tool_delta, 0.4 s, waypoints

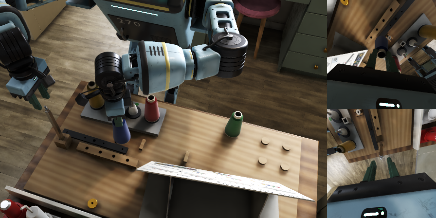R -350 699 530, 1 100 0, -31 0 -95, 32. L -134 761 509, -1 100 0, -16 0 99, 25. Base. Camera 966, 0 81 58, 100 0 0

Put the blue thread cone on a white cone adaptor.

R500500501500500500500 L517658473499500491475 B500500500
